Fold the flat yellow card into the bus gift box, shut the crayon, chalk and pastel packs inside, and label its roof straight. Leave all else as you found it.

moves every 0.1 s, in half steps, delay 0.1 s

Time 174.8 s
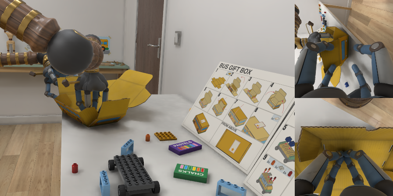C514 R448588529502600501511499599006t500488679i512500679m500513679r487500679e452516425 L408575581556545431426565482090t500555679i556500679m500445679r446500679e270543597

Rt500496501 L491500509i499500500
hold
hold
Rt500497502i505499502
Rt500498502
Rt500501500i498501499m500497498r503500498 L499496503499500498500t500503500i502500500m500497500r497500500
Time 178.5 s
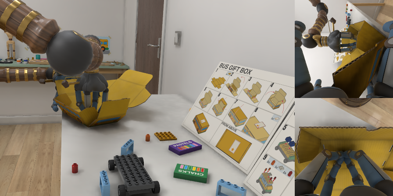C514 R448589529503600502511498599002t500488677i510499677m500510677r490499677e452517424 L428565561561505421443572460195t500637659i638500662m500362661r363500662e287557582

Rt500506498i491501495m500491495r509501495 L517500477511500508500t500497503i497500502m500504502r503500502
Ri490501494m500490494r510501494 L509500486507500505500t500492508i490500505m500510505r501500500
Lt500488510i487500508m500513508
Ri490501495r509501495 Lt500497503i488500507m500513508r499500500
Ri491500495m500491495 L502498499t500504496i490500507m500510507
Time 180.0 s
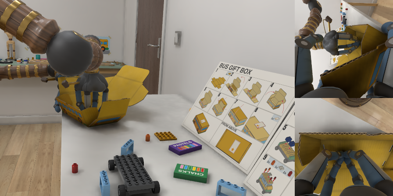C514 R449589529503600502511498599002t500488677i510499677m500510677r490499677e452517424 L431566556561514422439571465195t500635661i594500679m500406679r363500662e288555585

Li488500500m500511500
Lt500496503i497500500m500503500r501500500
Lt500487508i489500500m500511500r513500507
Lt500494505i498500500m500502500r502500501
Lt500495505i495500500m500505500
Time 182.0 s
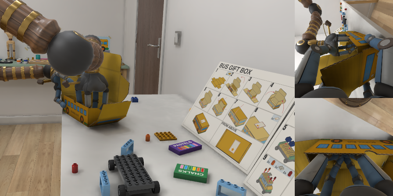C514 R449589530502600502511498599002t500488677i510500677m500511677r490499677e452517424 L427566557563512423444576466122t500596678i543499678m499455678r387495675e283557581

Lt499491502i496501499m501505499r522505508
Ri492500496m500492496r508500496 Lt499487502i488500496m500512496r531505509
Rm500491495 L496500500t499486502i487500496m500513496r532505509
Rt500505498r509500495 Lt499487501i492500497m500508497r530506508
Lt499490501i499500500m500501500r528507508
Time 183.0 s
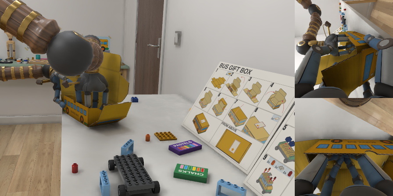C514 R449589530503600502511497599002t500489677i510500677m500511677r489500677e452517424 L426566557563512423445577467115t500595679i540500676m500460676r387494675e282557580

R499510498r509500495 L499500503504504503500t499491501i495500498m500505498r524506508
R499494498 L503502505500504504500t499488502i490500497m500510497r528506509
R499470498 L505504506498504505500t499488501i491500497m500509497r529506508
R499446498r508500495e514474502 L505504504500504504500t499489502i497500500m500503500r523510507
R496430497m500492496r508500496 L501502502501502502500t499492502i505500502m500495502r515513505
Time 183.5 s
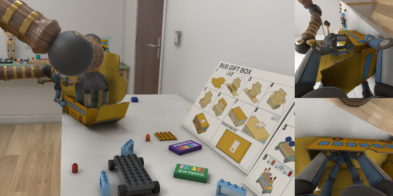C514 R449586530503600502511497599003t500488677i510500678m500511677r489500677e453516424 L427567559561513422442575467111t500595679i536500674m500464674r392490677e284556583

R496426497i492500496r507500496 Lt499495501i509500503m500491503r510514504
R497428499t500504498i493500496 Lt499496501i510500503m500490503r508513504
R499424498501500502500m500493496 Lt500497501i508500502m500492502r507512503
R503410494510500511500r507501496e512474480 Lt500498500i506500501m500494501r508510503
R509404486521498518500t500503499i494501497m500494497r506501497e505486450 Li504500501m500496501r508508503
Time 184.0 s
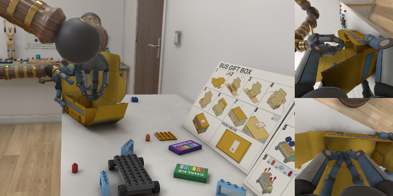C514 R449566530503600503511496599003t500488678i510499678m500511678r489499678e457508424 L427567559561513422441574467121t500596679i545500678m500455677r390493677e285555584

R529426460527498522500t500495500i503501499m500503499r497501499e490508415 Lt500496501i501500500m500499500r509508503
R547458435528500524500t500484501i520501501m500519501r481500501e472528390 Lt499495502i498500500m500502500r511509504
R563482413528500524500t500474501i529500501m500526501r473500501e455540384 Lt499495501i498500499
R570498405528500524500t500482500i528500502m500527502r472500502e444546389 Lt499494501i498500499r512508504
R572502404527500522500t500484500m500518501e442542406 L499500498500500500500t499494501i498500499m500502499
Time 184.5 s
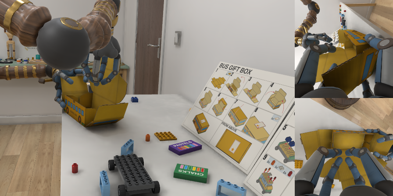C514 R458549517484595527513475596032t500473679i525500678m500525678r476500678e452511400 L427567559561514422441574467124t500597679i546500678m500454678r389494677e285555584

R572504404527500522500t500492500e445536425 Lt499494501i499500500m500501499
R569508408525500523500 Lt499495501i501500500m500500499r511508504
R562520416525500521500 Lt499495501m500499500
R546544437526500520500 Lm500498501r510508504
R529570460527500522500 Lt499495501m500499501r511508504
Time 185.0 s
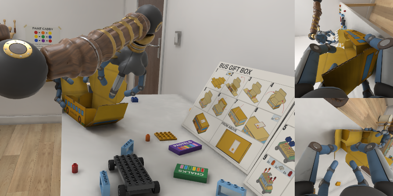C514 R477551492464579550521454586065t500458679i542500679m500542679r457500679e437522380 L428567559561514422441574467122t500597679i546500677m500455677r390494677e285555584

R515596481525500521500e465550520 Lt499494501i499500500
R503608496522500520500e473546530 Lt499494501m500501500
R498590501513500511500e483534527 Lt499494501
R496560500e491518518 Lt499494501
R496530502e497506508
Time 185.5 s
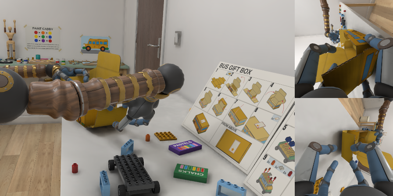C514 R481574487451557566531440574065t500457679i542500679m500542679r457500679e427535384 L428567559561514422441574467123t500597678i545500677m500454678r390494677e285555584

R496512502e503500505 Lt499495501i501500500m500499500r510508504
hold
Lt499496501i502500501
Lm500499500
hold
R496496502m498500500 Lt499495502i499500500m500501500r511508504
R497484499
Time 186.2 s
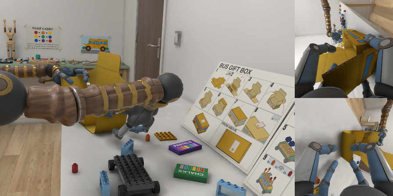C514 R481579487452558566531441574066t500457679i542500679m501543679r457500679e426536385 L428567559561514422441574467124t500597678i547500678m500453678r389494677e285555584

R497474495 Lt499494501
R500476487 Lt499493501i498500499m500501499r512509504
R500486482 Lt499493501i497500499m500502499r513509504
R501498484 Lt499493501i498500499r512509504
R500504487m501500501 Lt499494501m500500501
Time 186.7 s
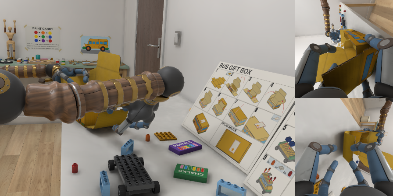C514 R481574484452558566530441575065t500457679i542500679m499542679r457500679e426536383 L428567559561514422441574467122t500597679i545500677m500455677r390494677e285555584

R498504492 Lt499495501i501500500r511508504
R496500497 Li502500501m500498501r510508504
Rm501500500 Lt499496501i503500501m500498500
Lm500498500r509508504
Li502500500m500498500
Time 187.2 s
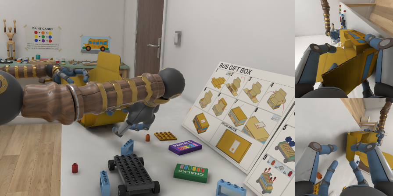C514 R481575482452558565530441575065t500457679i542500679m500543679r457500679e425536382 L428567559561514422441574467123t500597679i546500678m500454678r389494677e285555584

Li501500500m500499500
Lt499494501i499500499m500502499r512508504
R496502500 Lt499493501i496500499m500504499r514509504
R482514500494508497500 Lt499492501m500504499
R469524501489514492500e458524479 Lt499493501
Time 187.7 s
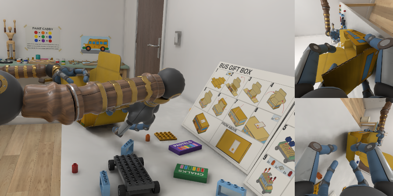C514 R481576482452558565530441575065t500457679i542500679m500542679r457500679e425536382 L428567559561514422441574467123t500597678i546500677m500454677r390494677e285555584

R471518509495510496500e467520488 Li499500500m500501500r512509504
R478506518506504503500t500497501i503500500m500503500r497500500 Lt499495502i502500501m500498501r510508504
R484496522517500511500t500492501i508500500m500508500r492500500 L500500500t500496501i504500501m500496501r509508503
R483486524524500515500t500488500i512500500m500512500r488500500 Lt500497501i504500501m500495501r508507503
R481482528520498512500 Li503500501
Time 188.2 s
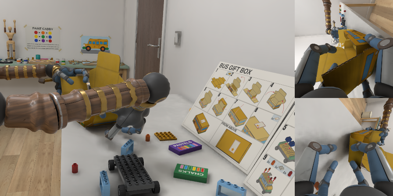C514 R475579486456556570536440571071t500454679i545500679m500545679r455500679e417542382 L428567559560514422441574467122t500597679i545500677m500455678r390494677e285555584

R478482532514498509500 Lt500495501i501500500m500499500r509508504
R474484536511500508500m500504500 Lt499494501i498500499m500502499r511508504
R471486540510500506500e490514516 Lt499493501i497500499m500504499r512508504
R471490540510500506500e493512517 Li497500499r513508504
R469492541509500504500m500501499e490514519
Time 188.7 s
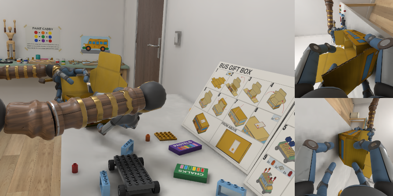C514 R469574495451542576542434563090t500445679i555500679m500555679r445500679e414547387 L428567559561514422441574467123t500597678i546500677m500453677r389494677e285555584

R468498542501500497500e490512514 Lt499494501
R467504540490500489500m500499500 Li501500500m500499500r511508504
R471500535482502482500 Lt499495502i502500501m500498501r510508504
R476496533475502477500t500503500i497500500m500498501r503500500 Lt499496501m500497501r509508504
R477494534466504470500t500508500i491499500m500493500r509500500 Li502500501
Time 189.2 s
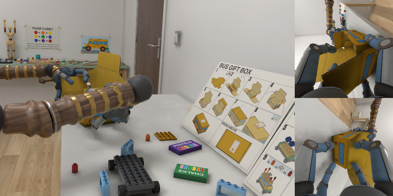C514 R461574507453548575538435566090t500445679i555501679m500555679r445500679e412549389 L428567559560514422441574467122t500597678i545500677m500455677r390494677e285555584

R476494540462504466500t500512500i487499500m500488500r513500500 Li501500500m500499500r510508504
R475496542462504466500t500512500i488500500m500487500r513500500e557462506 Lt499494501i499500500m500501500r511508504
R479500538462504466500t500512500i487499500m500488500r513500500 Lt499494501r512508504
R489504526462506466500t500512500i487499500m500487500r513500500 Lt499494501m500502499
R493512517463506468500t500502500i487499499m500487499r501502499 Lt499494501
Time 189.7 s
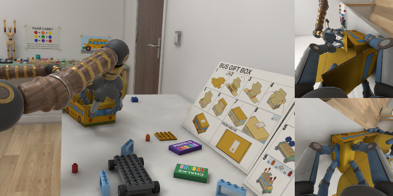C514 R456574516475582552523453585062t500460679i544501679m500542679r457498680e424540390 L428567559561514422441574467123t500597679i546500678m500454678r389494677e285555584

R498516513466506470500t500498499i493499499m500487499 Lt499495501i501500500m500500499r511508504
R502518508472506472500i501499499m500487500 Lm500498501
R506518503477506474500m500488500 Lt499496501r510507504
R511514499481506476500t500501500i498499500m499497500r501500500 Li501500500
R512510496486504482500t500506499i489500497m499496496r508500498
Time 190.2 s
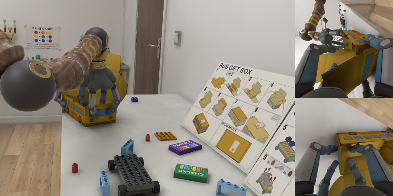C514 R458579518503597526518474595045t500460679i536500679m501524680r459500679e437532399 L428567559561514422441574467124t500596678i546500678m500453678r389494676e285555584

R512506494491504487500t500506498m498497495r509500497 Lr511508504
R511506494491502491500t500506498i490500496m498495496r509500497e515486512 Lt499495501i499500499m500501499
R506504495492502493500t500505498i493500497m497494497r507500498e515486512 Lt499495501r512507504
R504502495t500504499i493499497m497494498r506500498 Lt499494501m500502499r512507504
Rt500503499i493499497m497494497r505500498 Lt499494501i499500500r513507504
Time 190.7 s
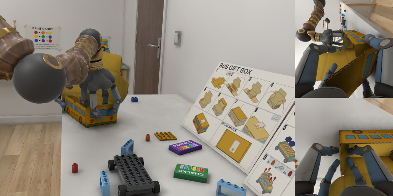C514 R461581517515598516518482597033t500467676i526501676m503520675r469500676e441529403 L428567559561513422441574467123t500597679i546500677m500454677r389495676e285556584

Rt500503499i493499497m497493497r505500498 Lt499494501i499500500m500502500
Rt500503499i493499497m497493497r506500498 Lt499494501m500501500
Rt500504498i492499496m497492496r507501497 Lt499494501
Rt500504498i492499496m497491495r507501497 Lm500499500r511507504
R499502498t500504498i492499496m497490495r508501497 Lt499495501i501500500r510507504
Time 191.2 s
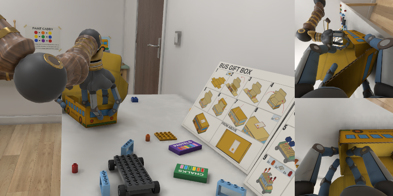C514 R461581517516598515518482597028t500470676i522501675m503518675r472499675e441529403 L428567558561513422441574467122t500596679i545500677m500455677r390494676e285556583

R499504498t500505498i492498496m497490494r508501496 Li502500501m500498501
Rt500505498i492498496m497489494r509501496 Lt499496501
Rt500506497i491498495m497488493r510501495 Lt499495501
Ri490498495m497487492r510501495 Lt499495501
Rt500506497i490498495m497487492r511502495
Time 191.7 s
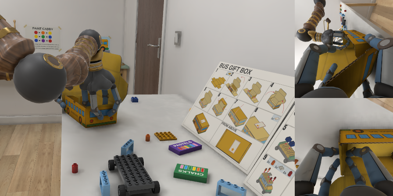C514 R461582517516597515519482597024t500472675i520502674m503516674r474499674e441529403 L428567559561513422441574467124t500597679i546500678m500453678r389495676e285556583

Rt500507497i490498494m496487491
Ri490497494m496486491r512502494
Rt500507497i489497494m496485491r512503494
Rt500508496i488497493m496485490r513503493
Rm496484490r514503493
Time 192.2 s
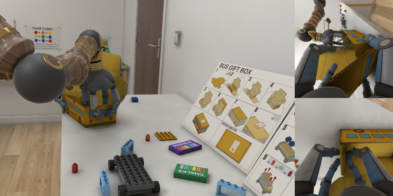C514 R461582517516598515519482597021t500474674i518502673m503514673r475498673e441529403 L428567559561513422441574467124t500597679i546500678m500453678r389495676e285556584

Rt500508496i488497493m495483489
Rt500508495i487496492m495483488r515503492
hold
Rt500508496r514504493
Rm495484489
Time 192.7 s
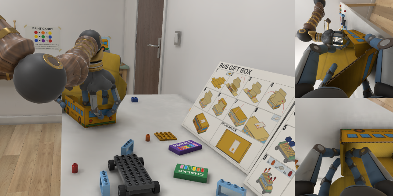C514 R461582517516598515519482597018t500475673i516501672m503513673r477498672e441529403 L428567559561513422441574467124t500597679i546500678m500453678r389495677e285556584

hold
R499502498
R499510498r513505493
R497518499
R497524499t500506497i489497493
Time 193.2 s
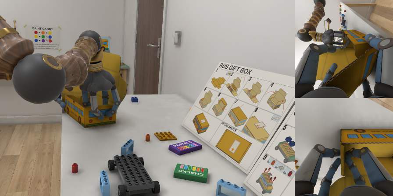C514 R461583517516597515519482597015t500477672i515501671m503512672r478498672e441529403 L428567559561513422441574467124t500597679i546500678m500453678r389495676e285555584

R497526499i491498495
R496522500i491500494m499487492r511502494
R496514500r510502495
R496502500
R496492500i491500495
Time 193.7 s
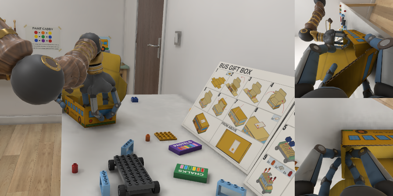C514 R462584516516598515519482597011t500479671i513500669m502510670r481497670e440530403 L428567559561513422441574467124t500597679i546500678m500453678r389495676e285555584

R496492500
R496492500
Rm498488492
hold
Rt500505497r509504495
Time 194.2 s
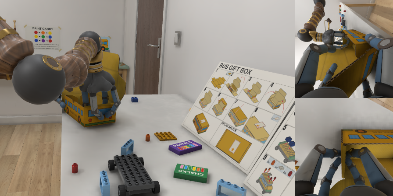C514 R461583517516598515519482597012t500478672i513499670m502510670r481496671e440530403 L428567559560514422441574468124t500597678i546500678m500453678r390495677e285555584

hold
R500498500
R505498497 L504500495
R512498496 L512500494
R520498494 L521500493
R528498492 L529498491
R534498491 L535498489
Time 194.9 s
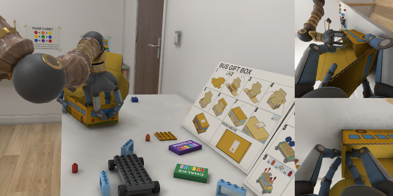C514 R465583516516598515518482597012t500478672i513499670m502510670r481496671e441529403 L431567558560514421441574468124t500597678i546500678m500453678r389495677e287555585

R536498490 L535500489e534492514
R532498492500500500500 L533498490
R528498492 L527498491
R518498495 L517498493
R510498497 L512498496
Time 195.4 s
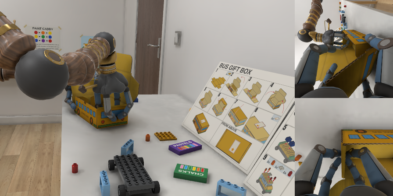C514 R474583514516598515518483597012t500478672i513499670m502510670r481496671e442527402 L440567556560514421441574468124t500597678i546500678m500453678r389495677e295553588

R504498498
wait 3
Rr509505495
hold
L496500497
hold
hold
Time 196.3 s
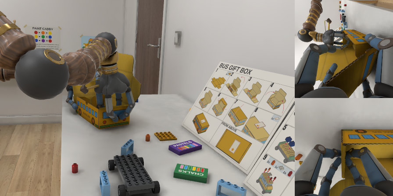C514 R475583513516598515518482597012t500478672i513499670m502510670r481497671e442526402 L441567556560514422441574467124t500597678i546500678m500453678r389495677e297553588

L498496496501502497500t499497502r509504504
Rt500503499i494501496m498492495r506505497 L498494496503502496500t500498501r504502502
Rt500501500i496501498m498494497r503505499 L496492493505504493500t500499500r501500500
Rt500499500i498501499m498496498r501505500 L495488491506504490500t500500499i501500500m500499500r499500500
Rt500499500i499501499m498497498r500504500 L496486488507506487500t500502499i502500500m500498500
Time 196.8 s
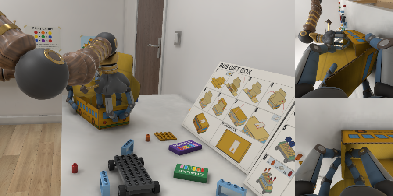C514 R475583513516598515518482597012t500478672i513499670m502510671r481497671e442526402 L441566555560514421443576470125t500598679i546500678m500453678r387495676e297553588

Ri500501500m498498498r499504500 L496484488510508486500t500503499i503500500m500496500r500500501
Rt500503500i497500499m498495498r503504499 L496484488510508486500t500504500i505500500m500495500r500500501
Rt500502500i497500500m499495499 L493484495509506486500t500506500i516500501m500484501r496503499
Rr503504499 L473484534t500506500i527500501m500474501r492505495e489490517
Rt500502500m499494498r504503499 L453482574501502497500t500507501i535500501m500466501r487505490e475482529
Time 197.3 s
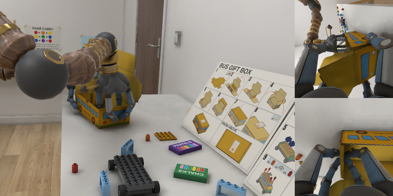C514 R475583513516598515519482597014t500477673i514500671m501511672r479497672e442526402 L440563553557514419451585480137t500603678i553500678m500447678r381496674e297553588

Rt500503500i497500499 L448470586t500507500i537500500m500463500r483503487e474478532
Ri496500499m499493497r505503499 L455452573t500511496i537500499m500464499r484501489e478476532
Rt500503499i495500498m499492496 L466426552t500511493i531500496m500469496r491500495e483472536
Rt500500501i500500501m499497499r500502501 L475410526502500499500t500499498i506500499m500494499r504500502e484478531
L472428494502490499500t500485504r513500507e468508487
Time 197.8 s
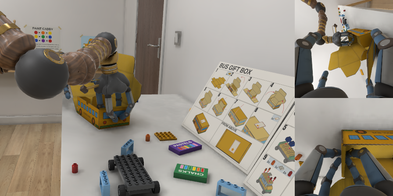C514 R475583514516598515519482597013t500478674i514500673m501511673r479498673e442526402 L428551572557513419452585480195t500617675i607500679m500393679r363500662e289548596

R499498498 L465454471502480499500r513500508e447534446
Rt500501499i498500499m498495497r502502499 L459464460504476498500r511500507
Rt500500499i499500499m498496498r500502499 L463472459504476500500t500498501r512500508e435526444
Rt500502499i497500499m498494498r502502499 L471484454504474500500t500502501r512500508e430506465
L476496449506474499500t500501500r511500507e422488484
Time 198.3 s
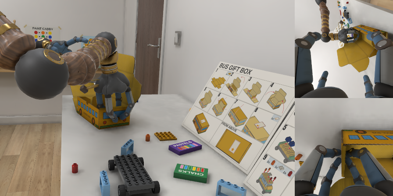C514 R475583513516598515519482597014t500477675i515500673m501511674r479498674e443526402 L420538566570516431456586475186t500603679i603500679m500397679r379500672e274554584

L476498449504476500500t500499500r512500504e420476499
L479500450504476500500t500501500i498500500m500502500r501500500e430468509
L490502451504476500500t500497501i492500502m500508502r505500502e451472514
L499502451504478500500t500499500i500501500m500499500r504500501e474486507
Rm499495497 L505500453504480500500t500498501i497500501m500503501r508500503e491510478
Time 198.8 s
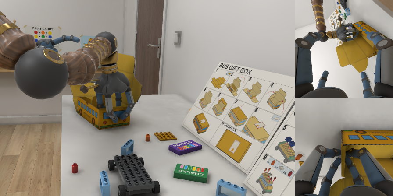C514 R475583513516598515519482597014t500477675i514499674m501510675r479498674e443526402 L416538553586519452463588469185t500604679i601500679m500400679r390500678e254548583

L506500452504480500500t500502499i504500499m500496499r500499500e500524457
Rr502502500 L513502452504480500500r500500499e510526459
L522502455504480500500t500501499r500500499e524528465
L528504454504482500500t500499500r503500500e534530466
Rm499494497r503501499 L531504455504482500500t500499500r502500500e540532461
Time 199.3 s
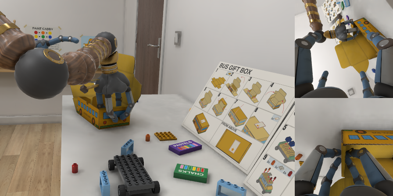C514 R475583513516598515518482597014t500477675i514499674m501511675r479497675e443526402 L419538540593520470470589466186t500604679i602500679m500398679r395500679e254553574

Rt500504499i495501498m499492496r505501498 L536508452504480500500e549538452
Rt500503499i497501498m499494496r503501498 L546510445504478500500e564544437
Rt500504498i495501497m499491494r505502497 L554512440505476502500e576546424
Rt500505497i493500496m499489493r507502496 L565512439504476500500e589540429
Rt500503499i496500498m499493496r503501499 L577514440504480500500e600532437
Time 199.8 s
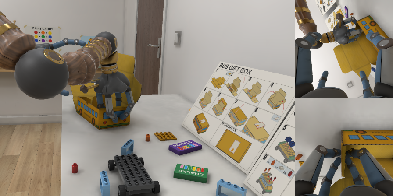C514 R475583513516598515519482597013t500478675i514500674m502510674r480497674e443526402 L432541527597520490477590464185t500602679i602500679m500398679r398500679e269564559

Rt500501500i498500499m498494497r501501500 L581514451503486501500e598524442
Rt500502499m499493496r502501499 L577512466501490502500e585516447
Ri497501499 L571510481e571510450
Rt500504498i495501497m498491495r505502498 L567508490e559506449
Rt500505497i493500496m498489493r506502497 L554502495e547504451
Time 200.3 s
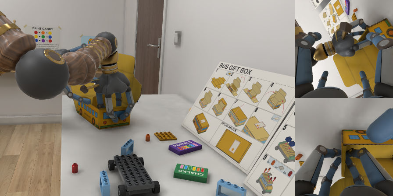C514 R475583513516598515518482597013t500478675i514500674m502510675r479497674e443526402 L454544515598520502482591463185t500603679i602500679m500398679r398500679e293570543

L539496498e535502455
L522496500
Rt500504498i495501497 L507498501
hold
Ri494500497
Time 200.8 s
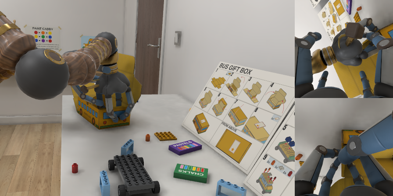C514 R475583513516598515519482597012t500478675i514500674m502510674r480497674e443526402 L464544513598521502481591463185t500603679i602500679m500398679r398500679e301570533

Rt500501500i498500499m498494497r500502500
hold
Rr501502500
Rt500503499i496500498m499492495r504502499
Rt500505498i494500497m499490494r506501498
Rt500505497i493500496m499489492r507501496 L497498504
hold
Ri495501497m498489493r505502497
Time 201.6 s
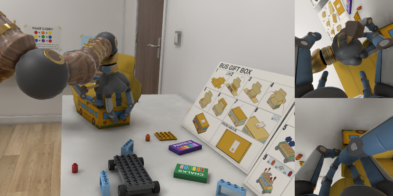C514 R475583513516598515519482597012t500478675i514499674m502510674r480497674e443526402 L464544514598521502481591463185t500603679i602500679m500398679r398500679e301570533

Rt500501500i500501500m498494497r500502500
Ri498501499
L497502499
Rt500503499i496500498m498491495r503502499 L499510498
Rt500504498i494500497m498489494r505502498 L502516499
Rt500505497i493500496m499488493r507502497 L500518500
Rr506502497 L498518501
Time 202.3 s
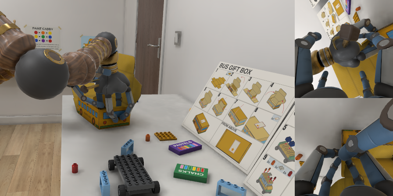C514 R475583513516598515518482597012t500478675i514499674m501510675r480497674e443526402 L465547513598521502482591463185t500602679i602500679m500398679r398500679e301570534

Ri494501497m498490494r505502498 L496520502
Rt500501499i498501499m498494496r500502500 L496524502t500506499
L497528504t500510498
Rt500503499i496500498m498491495r503502499 L500530504t500515497
Rt500504498i494500497m499489493r505502497 L502532504t500520496
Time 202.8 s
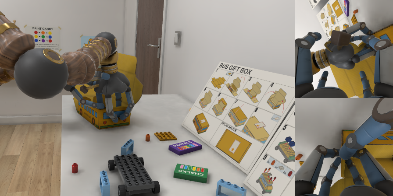C514 R475583513516598515518482597013t500478675i514500674m501511675r479497675e443526402 L463551513598521501481590462171t500588681i602500679m500398679r398500679e299570537

Rt500505498i493500496m499488492r507502497 L502534504t500525495
L503534505t500530494
Rr506502497 L504534507t500535492
L505532506t500540491
Lt500545489
